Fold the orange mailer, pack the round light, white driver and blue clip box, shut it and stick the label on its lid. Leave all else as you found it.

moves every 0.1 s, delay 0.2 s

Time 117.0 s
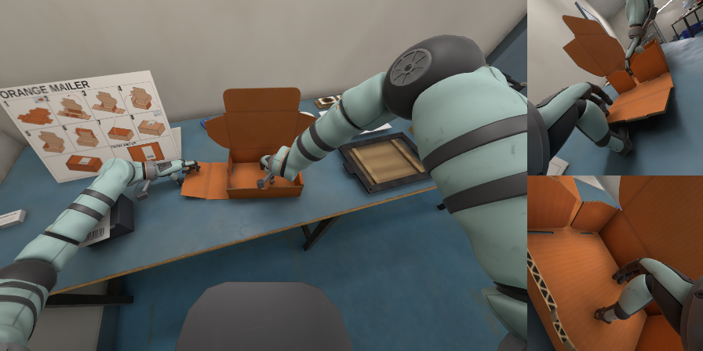C556 R507635343500600501462499593059t512503604i517575605m503575605e553530305 L442634340550586509429547448031t513491591i513431592m505463562e391598255 E500546

L508487501500499496500
L502478501500499491500
L504472500500500490500
L510469501500500490500
L515467501500500491500e497495503
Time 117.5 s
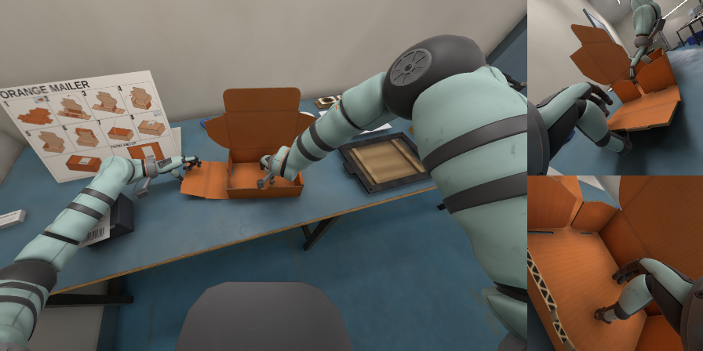C556 R507635343500600501462499593059t512503604i517575605m503575605e553530305 L446625340558581509434554447031t512491591i513431592m505463562e391598255 E500546

L519468501501500493500
L522471501500500494500
L524474502500501495500
L527477502t501500500
L530480502
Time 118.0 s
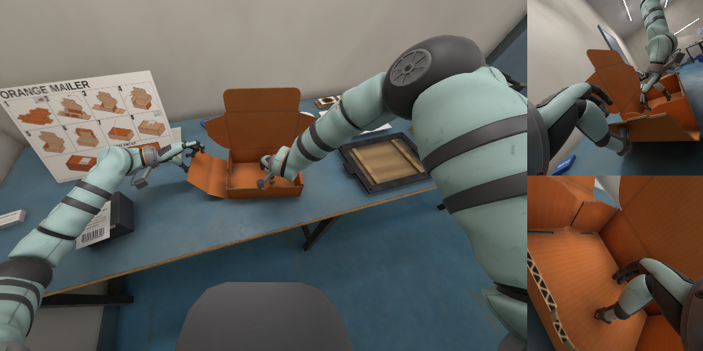C556 R507635343500600501462499593059t512503604i517575605m503575605e553530305 L456609340568572509441562448031t512491591i513431592m505463562e391596258 E500546

L533483502
L534487502500499502500
L533491502500499503500
L527494501500500504500
L503495500
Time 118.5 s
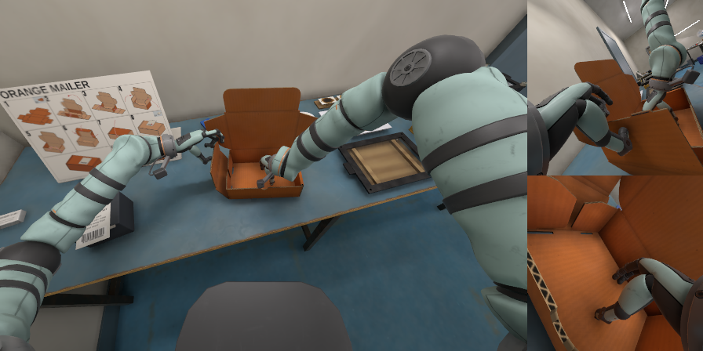C556 R507635343500600501462499593059t512503604i517575605m503575605e553530305 L473601341567574510440561448032t513491591i513431592m505463562e393593265 E500546

L476496500
L461503499500500501500
L457510499500500502500
L457515499499500502500
L458518498499500502500
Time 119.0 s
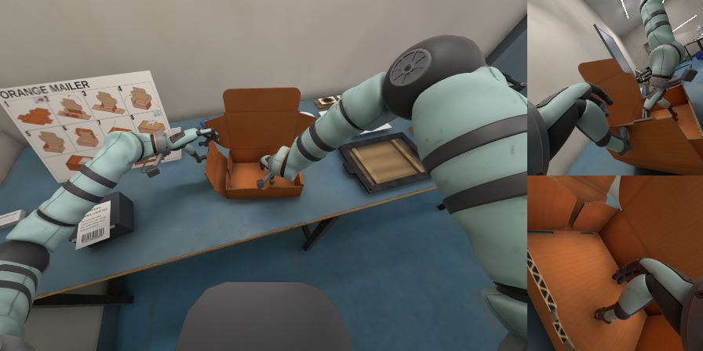C556 R507635343500600501462499593059t512503604i517575605m503575605e553530305 L461601341564576510438559448032t513491591i513431592m505463562e388591261 E500546

L458518496500501503500
L458516492501502504500e490495486
L459511485502503501500
L462506481503505498500
L477502487
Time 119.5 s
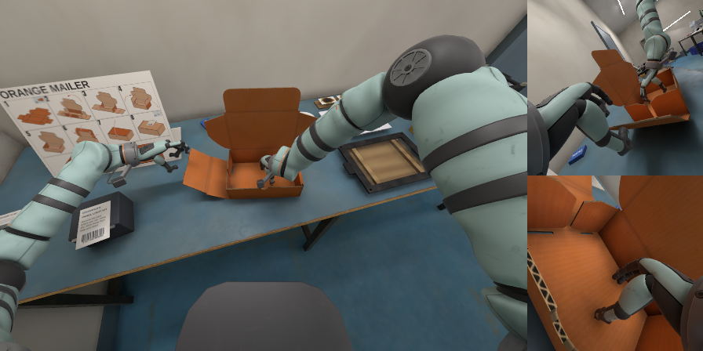C556 R507635343500600501462499593059t512503604i517575605m503575605e553530305 L438610336561578509435557450032t513491591i513431592m505463562e383590252 E500546

hold
L501500500
hold
hold
Lt500501503i500497504m500500504
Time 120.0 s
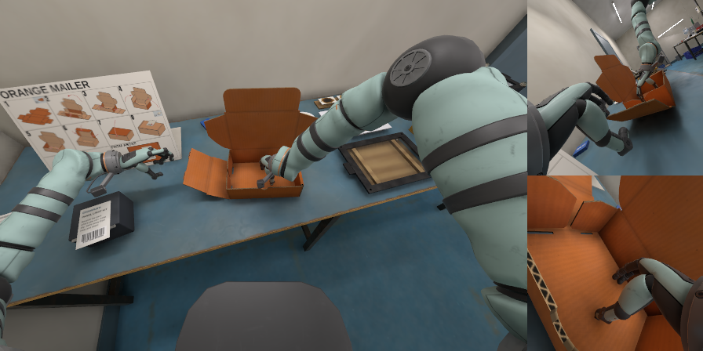C556 R507635343500600501462499593059t512503604i517575605m503575605e553530305 L432611333563577509434559454032t513491591i513431592m505463562e382590249 E500546

Lt502506509i501491510m499498517
Lt501513512i502485512m498481535
Lt499517509i504484508m499454538
Lt501513504i505491503m499455525
Lt500506500i504497500m500464508
Lt499503500i502500500m500482500
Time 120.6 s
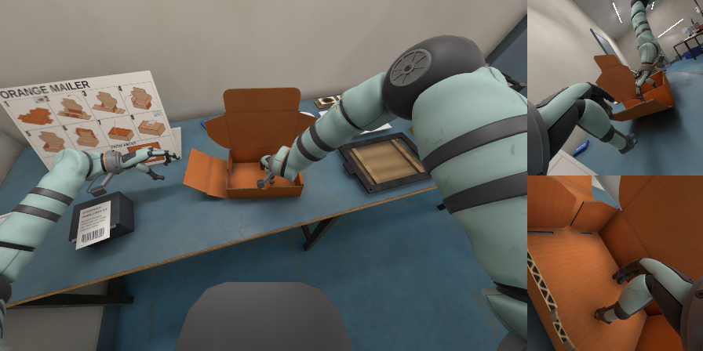C556 R507635343500600501462499593059t512503604i517575605m503575605e553530305 L432611333563577509434559454069t514506604i515412604m503437603e382590249 E500546

Lm500492500
hold
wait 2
Lt500498501i500499500
Lt500491501i500505500m500506499
Li500509500m500511500
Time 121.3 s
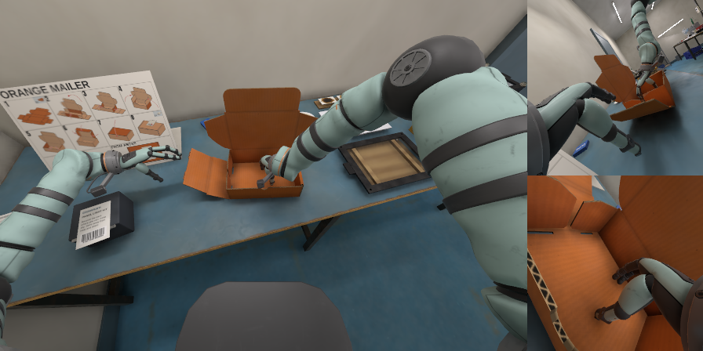C556 R507635343500600501462499593059t512503604i517575605m503575605e553530305 L432611333563577509434559454081t512510603i518414605m503411606e382590249 E500546

Lt500490501i500504500m500511500
Lt500498500i500504499m500505500
Lt500499500i500502500m500503500
Li500502500m500501500
Lt500500499
